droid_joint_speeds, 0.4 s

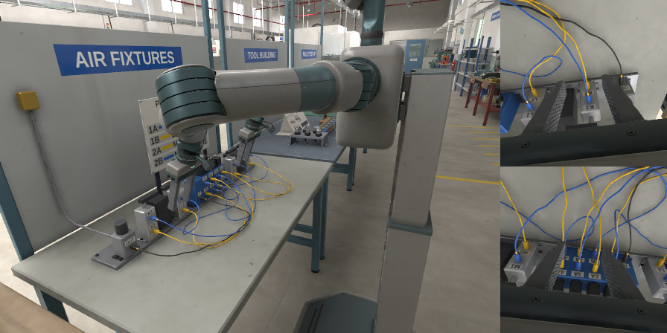R joints 84 24 -101 119 -123 83 -81, 565 -51 1019, 35 0 -94, 0 100 0, 60. L joints 100 66 -122 122 -119 58 -115, 565 381 1020, 35 0 -94, 0 100 0, 60. Torso joints 858. Base. Camera -47 1017 1448, 44 -83 -35, -89 -46 -5

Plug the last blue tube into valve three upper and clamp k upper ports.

[0.02, 0.00, 0.02, 0.11, 0.04, 0.06, 0.07, 0.53, 0.05, 0.07, -0.01, 0.12, 0.00, 0.06, 0.02, 0.53, -0.001, 0.000, 0.000, 0.000]
